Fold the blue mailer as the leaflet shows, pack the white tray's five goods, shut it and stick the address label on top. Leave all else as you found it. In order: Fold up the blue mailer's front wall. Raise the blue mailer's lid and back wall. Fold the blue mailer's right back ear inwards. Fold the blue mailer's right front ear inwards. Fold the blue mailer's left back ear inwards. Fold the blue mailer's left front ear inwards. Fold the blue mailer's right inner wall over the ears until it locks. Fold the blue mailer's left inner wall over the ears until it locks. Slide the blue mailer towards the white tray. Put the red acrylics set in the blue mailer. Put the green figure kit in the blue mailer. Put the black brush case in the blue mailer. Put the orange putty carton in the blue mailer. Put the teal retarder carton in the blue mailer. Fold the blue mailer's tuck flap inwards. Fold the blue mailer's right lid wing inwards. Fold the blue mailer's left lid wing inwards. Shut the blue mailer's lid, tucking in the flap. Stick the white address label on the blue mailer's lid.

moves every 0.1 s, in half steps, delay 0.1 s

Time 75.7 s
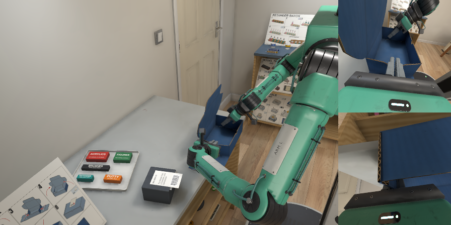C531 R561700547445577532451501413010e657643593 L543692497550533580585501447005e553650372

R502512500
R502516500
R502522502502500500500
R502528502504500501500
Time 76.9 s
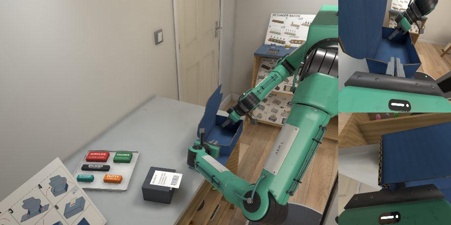C531 R561702547448580530452502412013e656643593 L543692497549533581585501447005e553650372

R497512506
R497508504
hold
R499512506509502507500
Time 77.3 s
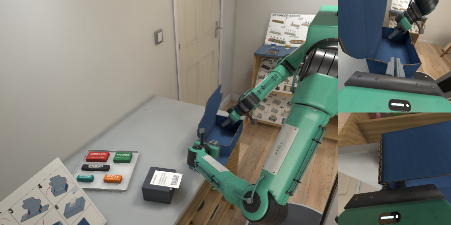C531 R561701547447579531452502412013e656643593 L543692497549533580585501447005e553650372

R501512506509502505500
R501514506510502503497e495504495
R501516506510502501500
R503516507510502501500
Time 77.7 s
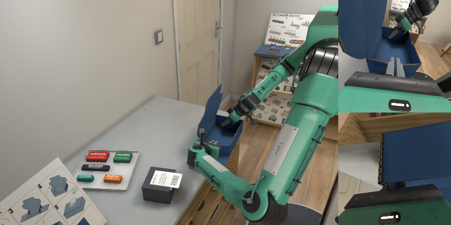C531 R561701547447578532452504412012e655642593 L543692497549533580585501447005e553650372

R503518508510502501500
R503518508512504502500
R503518508510504501496
R503518508510504501508
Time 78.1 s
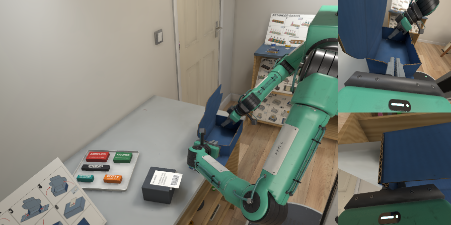C531 R561701547447578533453506412011e655643593 L543692497549533580585501447005e553650372

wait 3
R501518506508504503500
hold
hold
R501510504503504505500 L504514499
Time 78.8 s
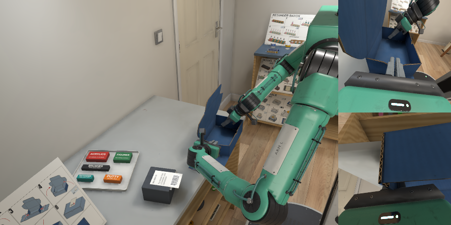C531 R561701547448578534453507412012e655643593 L543692497549533580585501447005e553650372

R500504502499504508500 L504510499
R500496502497504510500 L505506497
R498492500497502510500 L505504497
R500492500499500508500 L504504499
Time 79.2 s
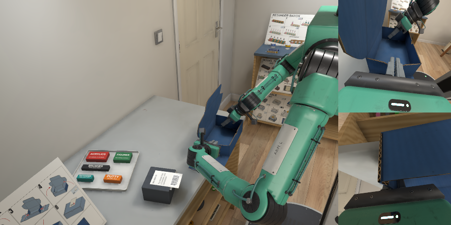C531 R561700547445578531451501413011e657643593 L543692497549534580585501447004e553650371

hold
hold
hold
R502498500500500500500 L502498500500500500500
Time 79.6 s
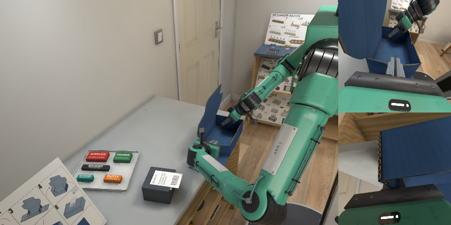C531 R560699547444577531452500413011e658643593 L543691497550534580585500447004e553650371

hold
hold
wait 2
R502500498500500500504 L502498498
L502494498
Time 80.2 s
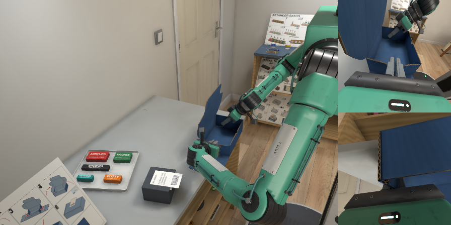C531 R561699547444577531452500413011e658642594 L543691497550534580585500447006e553649371

L502494500
R502500500500500500497
R502500502504500499500
R504500503509500495500
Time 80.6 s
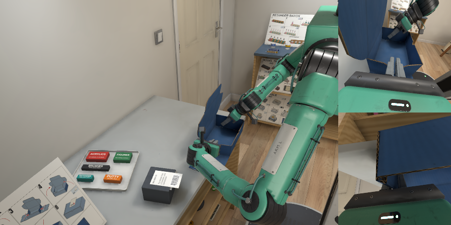C531 R561699547444577531452500413013e657643593 L543690497550534580585500447006e553649371

R504502503511500495500
R503502505511500495500
hold
R502502502502502498503
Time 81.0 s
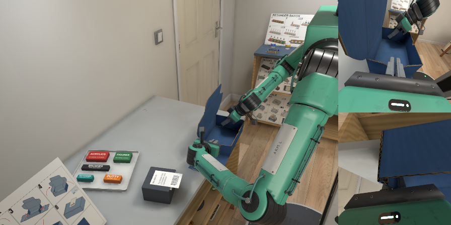C531 R561700548446576536452508413013e655643593 L543690497550534580585500447006e553649371

hold
hold
hold
hold
R501498496493498503506 L502502500
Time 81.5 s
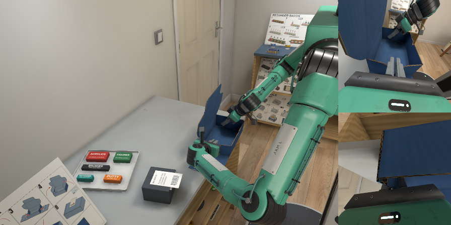C531 R561700548447576537451508413016e655643592 L543690497550534580585500447006e553649371

R499492492487496506514
R499488492483496508500 L502502498
R499488492482496510508
R499488492482496510500
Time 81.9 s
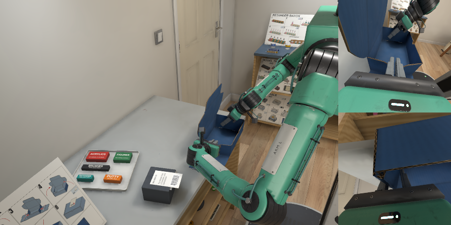C531 R560698546442577526454496411038e659642594 L543691497550534580585500447006e553649371

R499490492485496508500
R499492494489498505500
hold
R502498498500500500497
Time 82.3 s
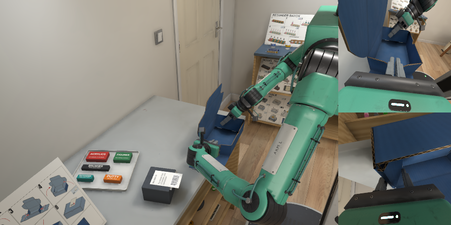C531 R560697545439577519455487411039e662641596 L543691497550534580585500447006e553649371

R502498498500500500496
hold
R500498498500500500503
hold
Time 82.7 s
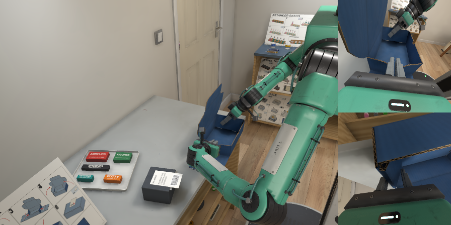C531 R560697545439577520455487411035e662641596 L543691497550534580585500447005e553649371

hold
L502500500
hold
hold
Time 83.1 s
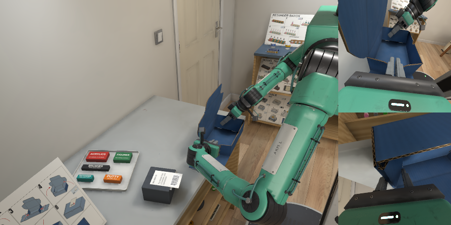C531 R560696545439577520455487411038e662641596 L543691497550534580585500447005e553649371

hold
R505500505e501494506 L506500503
R509500507e503492508 L508500503
R509498509 L510500503
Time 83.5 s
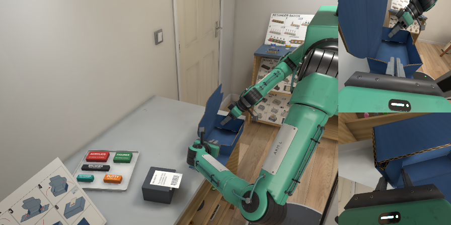C531 R561697546439577520455487411038e662640597 L543691497550534580585501447005e553650371

R507498507
R505498505 L506502501
hold
hold
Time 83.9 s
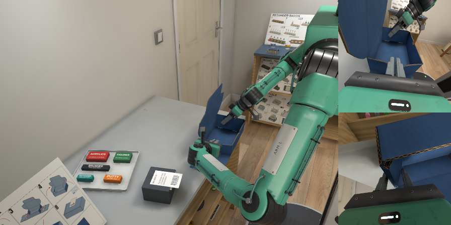C531 R561696547439577519455487411038e663639597 L544691498549534580585501447005e553650371

L506494503
L506488503
L504488503
hold
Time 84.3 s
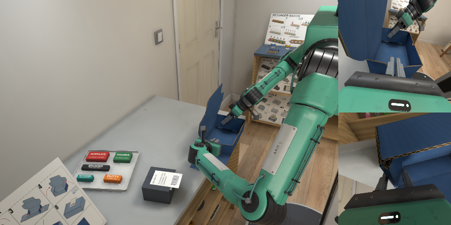C531 R561696547439577519455487411038e663639597 L544689498550534580585500447006e553649371

L502498500
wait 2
L502490500502500502511
L502482500502500502535
L500484502501498504500
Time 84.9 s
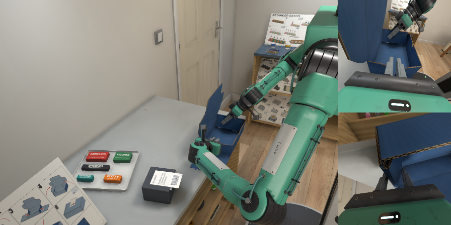C531 R561696547439577520455487411038e663639597 L544688498549534580585501447031e552649371

L498490502503498507534
L500492502503498507500
L500496502503498507511
L500502502
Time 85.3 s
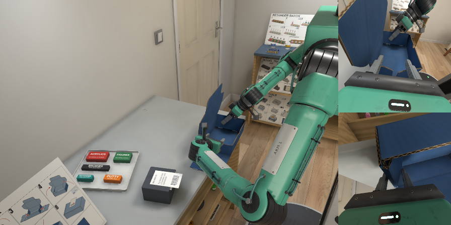C531 R561696547439577520455487411038e663639597 L544686499546534582586507449073e553649370

L500510500501500504500
L502516500
L502518500
L500514502
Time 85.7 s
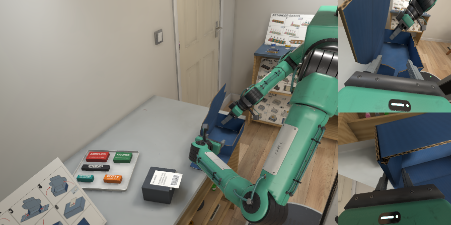C531 R561696547439577520455487411038e663639597 L543688499546534582586508449071e553650371

L500512502500500500509
L499510504
L500510502498500502511
L500510502
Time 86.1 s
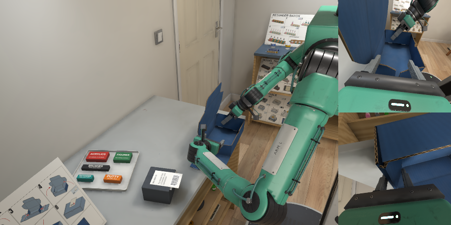C531 R561697547439577519455487411038e663639597 L541688500546533582586508449086e553650372

L502512502498500502508
L502510502
L502512500500500502506
L504510501
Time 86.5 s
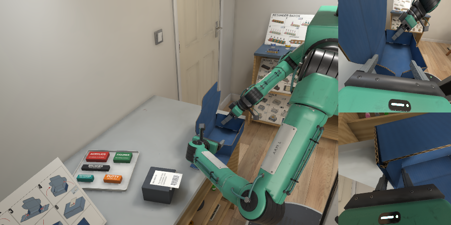C531 R561697547439577519455487411038e663639597 L540688501546534582586507449097e552650373

hold
hold
L508504497499500504495
L511496494
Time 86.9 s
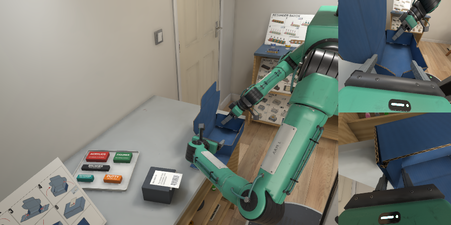C531 R561697547439577519455487411038e663639597 L541688501546534582586507449092e552650373

L512494488498498500500
L511498481497496493482
L511502479495496491500
L511502481495498493500
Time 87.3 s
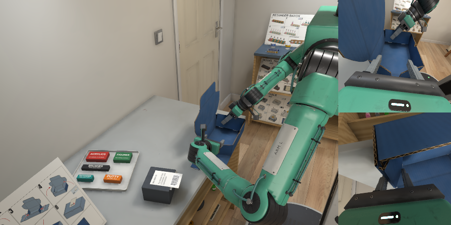C531 R561696547439577519455487411038e663639597 L543688497546534582587502451074e553648369

L508502489
hold
L502500498500500500500
L502500498500500500484
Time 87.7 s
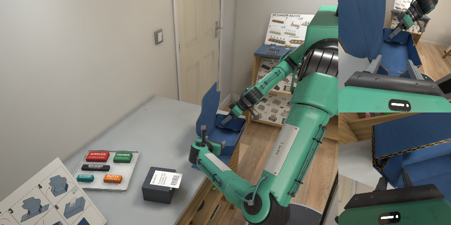C531 R561696547439577519455487411038e663639597 L543688496546534582587500451074e553648368

hold
hold
hold
hold
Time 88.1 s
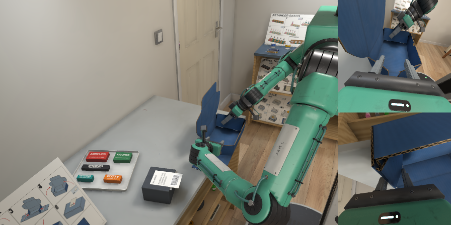C531 R561696547439577519455487411038e663639597 L543688496546534582587500451058e553648368

hold
hold
L506496499498494498522
L510494497498488498500
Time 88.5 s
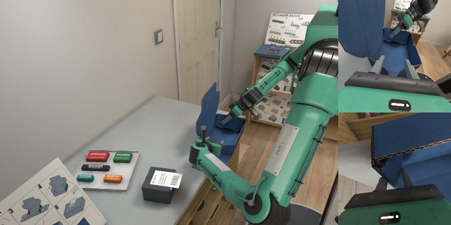C531 R561696547439577519455487411038e663639597 L543687496545534582588500452070e554648367

L509500495498490498500
L504504499
L506506503500500500500
L507506507500502500494
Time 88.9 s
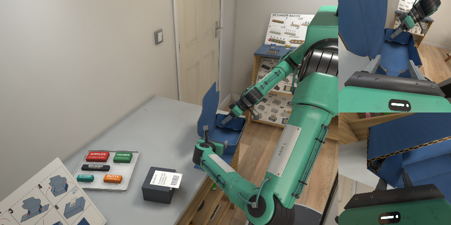C531 R561696547439577520455487411038e663639597 L544687496542534584590499456079e555647366

L508506511
L508506513500504500494
L508506511500504502500
L509506509500504502496
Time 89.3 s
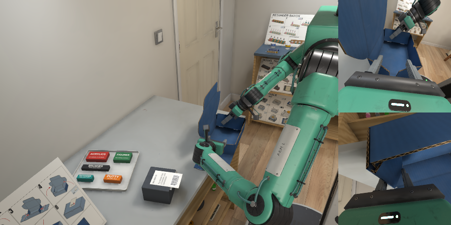C531 R561697547439577520455487411038e663639597 L546688498543534583589500454068e555649368

L507504505
hold
hold
R498508500519502495504 L504498501
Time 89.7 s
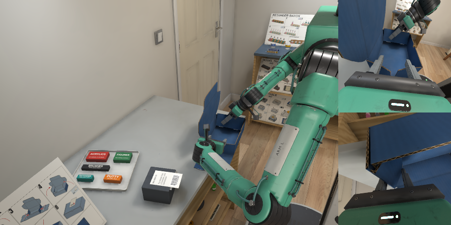C531 R561697547439577520455487411038e663639597 L546688499544534583588500453064e555649369

R497518504536504487505 L504494501
R499516508541508484500
R504508513535512483497e447516472
R506500511522508489500
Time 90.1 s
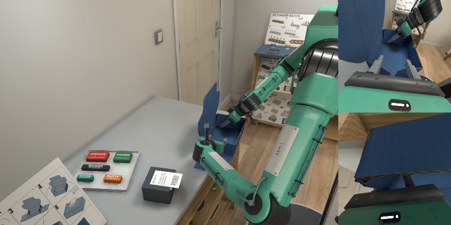C531 R561700549449575542451515414041e653644591 L546687499544534583588500453064e554649369

R505496509507504497490
R507494507498500502490
R507494507493498503490
R505496505489496505490
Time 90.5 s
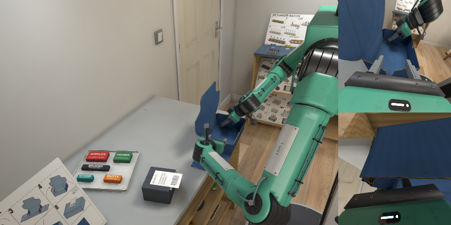C531 R562699550449575543451515414026e654643592 L546687499544534583588500453064e554649369

R504498503487496506490
R502496500487494506490
R502496500487494506492
R502496498489496505500
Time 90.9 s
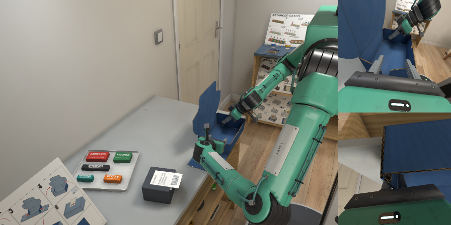C531 R562698550444576532454504411013e660641596 L546687499544534583588500453064e554649369

R501496496493496503494
R500496498498498502500
R502496498498500502504 L500498498
hold
